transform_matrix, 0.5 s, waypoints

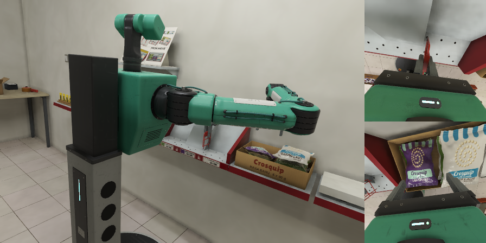R 611 -428 182, 9 0 -100, 0 -100 0, 110. L 558 -99 81, -1 0 -100, 1 -100 0, 11. Base. Camera -554 -712 496, 78 57 -26, 60 -79 8
right matrix: 0.995 0.003 0.095 0.611 0.003 -1.000 -0.001 -0.428 0.095 0.001 -0.996 0.182; gripper: 0.110
left matrix: 1.000 0.007 -0.010 0.558 0.007 -1.000 0.004 -0.099 -0.010 -0.004 -1.000 0.081; gripper: 0.011
base: 0.000 0.000 0.000

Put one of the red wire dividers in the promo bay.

right matrix: 0.995 0.004 0.096 0.611 0.004 -1.000 -0.001 -0.428 0.096 0.002 -0.995 0.182
left matrix: 1.000 0.006 -0.011 0.560 0.006 -1.000 0.004 -0.099 -0.011 -0.004 -1.000 0.058; gripper: 0.000
